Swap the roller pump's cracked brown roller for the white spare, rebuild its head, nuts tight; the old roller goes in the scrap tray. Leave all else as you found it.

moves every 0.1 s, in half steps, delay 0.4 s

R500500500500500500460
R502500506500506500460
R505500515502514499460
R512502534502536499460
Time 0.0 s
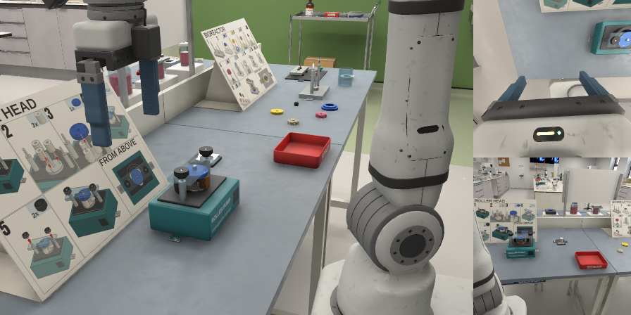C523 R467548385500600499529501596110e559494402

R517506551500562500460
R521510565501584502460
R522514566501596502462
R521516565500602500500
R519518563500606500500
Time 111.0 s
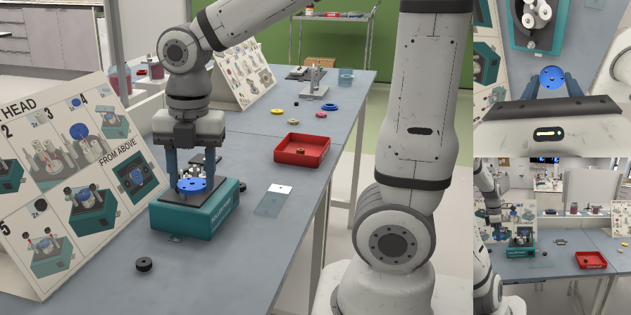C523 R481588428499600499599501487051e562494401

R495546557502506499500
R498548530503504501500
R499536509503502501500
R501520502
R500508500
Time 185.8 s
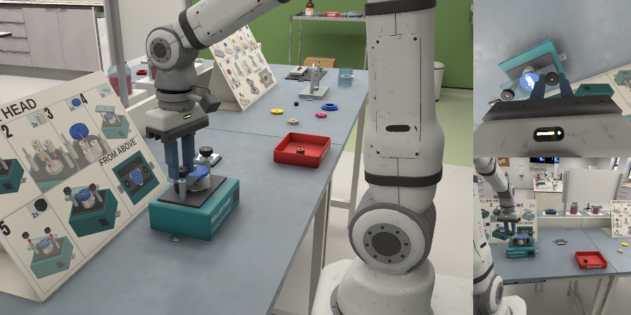C523 R474592443500600500436500423027e550494406

R500500500501622502500
R500500500501624502500
R500500500501624502500
R500500500501622502500
R500500500501622502500
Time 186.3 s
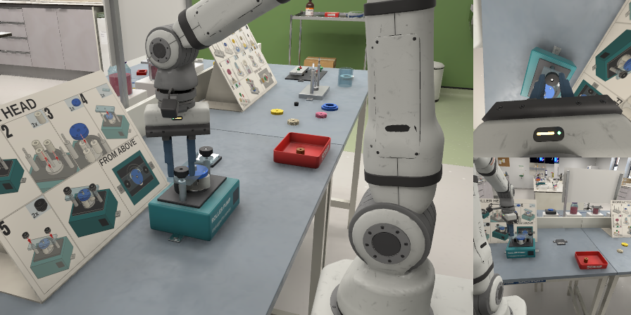C523 R474592443500600500401500512027e550494406

R500500500503624501500
R500500500503624501500
R500500500503622501500
R500500500502622499500
R500500500502624499500
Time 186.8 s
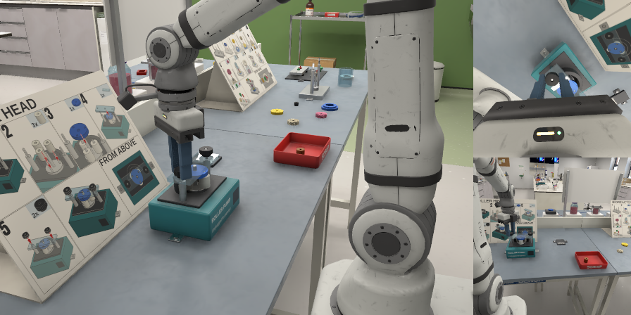C523 R474592443500600499468501595027e550494407

R500500500502624499500
R500500500502622499500
R500500500502622499500
R500500500502624499500
R500500500502624499500
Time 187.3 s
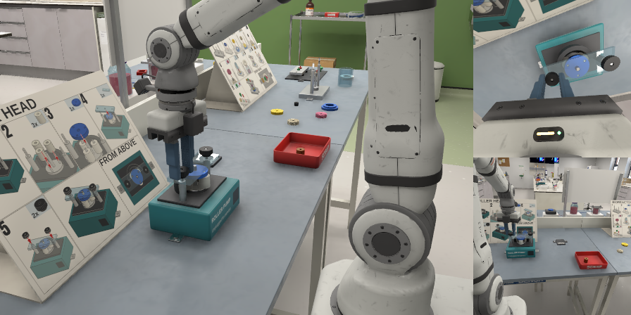C523 R474592443500600499563501578027e550494406

R500500500500622500500
R500500500500622500500
R500500500500624500500
R500500500500624500500
R500500500500622500500
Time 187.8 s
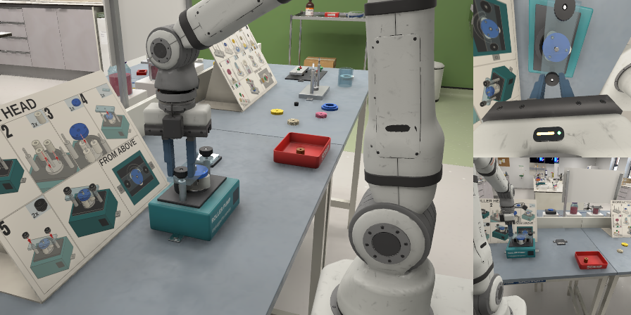C523 R474592443500600500594500466027e550494406

R500500500500622500500
R500500500502596499500
R500500500502550499500
hold
hold
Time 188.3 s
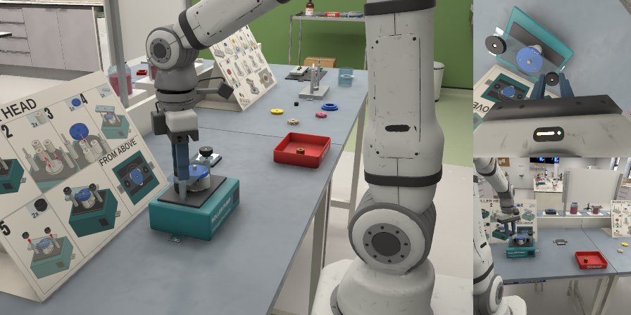C523 R474592443500600500511500401027e550494406

hold
R500500500500500500510
R500500500500500500508
hold
hold
hold
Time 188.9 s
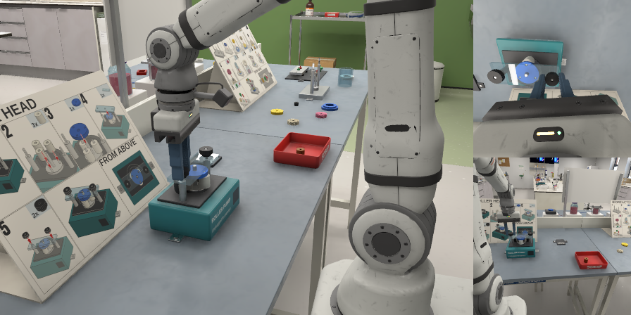C523 R474592443500600499478499403027e550494407

hold
R500498500500472500500
R500498500500426500500
R500500500500392500500
R500500500500378500500
R500500500500376500500
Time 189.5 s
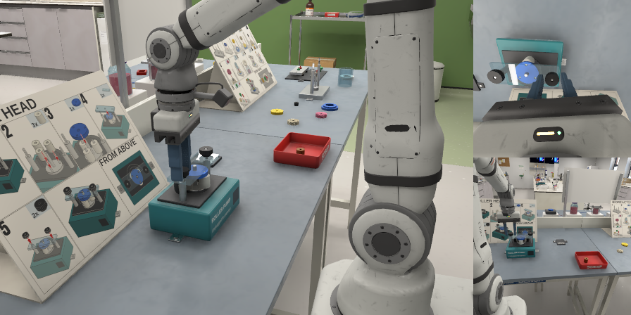C523 R474592443500600500485500401035e550494407

R500500500500378500500
R500500500500378500500
R500500500500376500500
R502500499499376498500
R503500501499378498500
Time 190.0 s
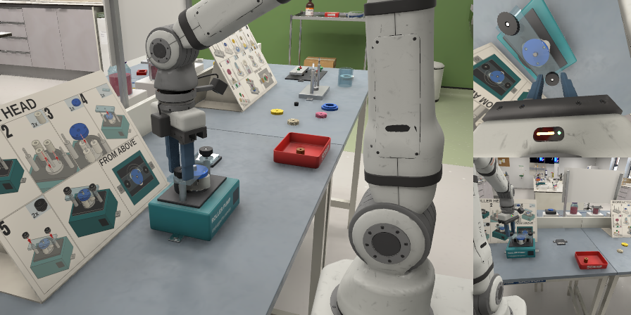C523 R474592443500600500572500430035e550494406

R500500500500378500500
R500498500500378500500
R500498500499376498500
R500500500499376498500
R500500500500378500500
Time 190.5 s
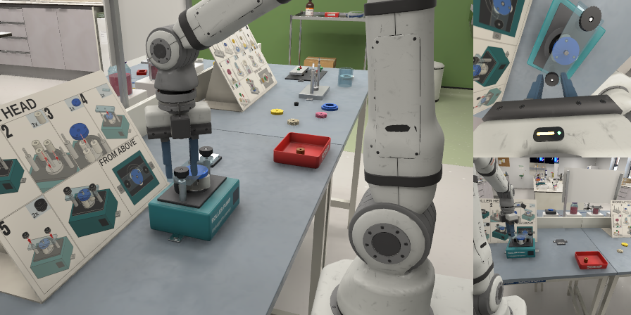C523 R474592443500600500594500534035e550494406

R500500500500378500500
R500500500500376500500
R500500500499376498500
R500500500499378498500
R500500500500378500500
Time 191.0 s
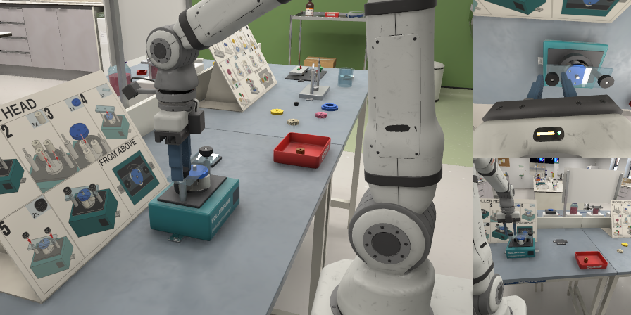C523 R474592443500600500510500599035e550494406

R500500500500378500500
R500498500500378500500
R500500500500376500500
R500500500500376500500
R500500500500378500500
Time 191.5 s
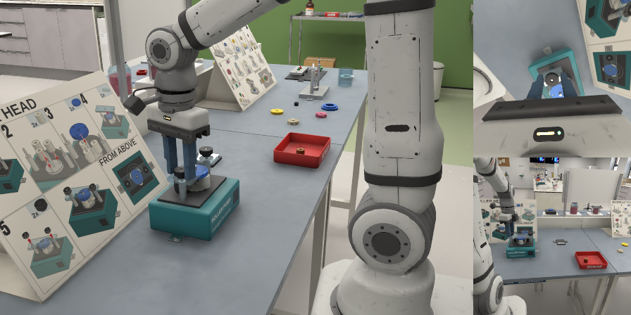C523 R474592443500600500415500552035e550494406

R500500500499378498500
R501500502499404498465
R500498500500452500500
R500498500
hold
